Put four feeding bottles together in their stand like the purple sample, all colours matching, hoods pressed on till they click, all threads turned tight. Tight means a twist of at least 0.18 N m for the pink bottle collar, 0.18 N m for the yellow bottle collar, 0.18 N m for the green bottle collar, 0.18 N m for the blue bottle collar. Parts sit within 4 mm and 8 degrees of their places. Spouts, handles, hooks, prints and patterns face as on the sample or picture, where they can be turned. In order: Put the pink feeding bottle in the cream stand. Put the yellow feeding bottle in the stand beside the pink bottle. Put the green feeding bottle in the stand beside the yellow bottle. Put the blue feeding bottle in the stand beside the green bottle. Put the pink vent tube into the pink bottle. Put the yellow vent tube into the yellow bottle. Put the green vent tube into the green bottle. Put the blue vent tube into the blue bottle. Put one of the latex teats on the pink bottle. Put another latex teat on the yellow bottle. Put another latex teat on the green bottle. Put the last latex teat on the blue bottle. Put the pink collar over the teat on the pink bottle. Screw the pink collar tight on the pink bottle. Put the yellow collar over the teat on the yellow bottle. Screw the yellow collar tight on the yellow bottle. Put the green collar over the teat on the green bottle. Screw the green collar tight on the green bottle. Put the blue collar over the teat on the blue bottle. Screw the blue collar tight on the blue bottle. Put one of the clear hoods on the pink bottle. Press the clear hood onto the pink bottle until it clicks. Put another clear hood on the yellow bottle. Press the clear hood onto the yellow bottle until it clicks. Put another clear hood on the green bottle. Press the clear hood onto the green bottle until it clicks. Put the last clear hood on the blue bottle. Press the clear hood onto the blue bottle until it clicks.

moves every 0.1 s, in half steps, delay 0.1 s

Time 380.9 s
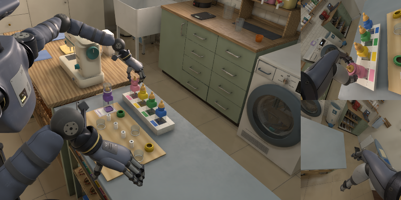C535 R482649377500600500600500506096t515488623i521606624m504606625r487607622l472604602e403640333 L486707597500600501407500536039t515483624i523429625m507430626r489457556l478458551e391629604

L498504501498564501500t500490499i500505499m500505499
L500504500500564500500t500501500i500499500m501500500
L499504498500544500500t500502500i500498500m501498500
L497504499498514501500t500503500i499497500m500497500
L498502501498482501500t499504500i500496500m500496500
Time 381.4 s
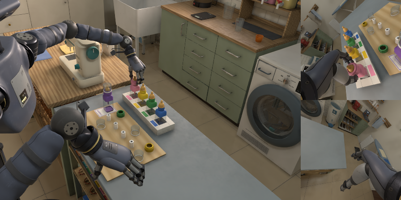C535 R483649377500600500600500506096t515488623i521606624m504606625r487607622l472604602e403641333 L486707597500600500434500575042t516485624i524427625m507428626r489457556l478458551e399636601

L498498501500456500500t499505500i500493500m500490500r500501502l500501501
L496496500500442500500t499502500m500492500r500502506l501502505
L497496499500438500500r500501504l500502504
L500498500500440500500t500498500r500502506l501502504
L502498499500440500500r500501505l500501504
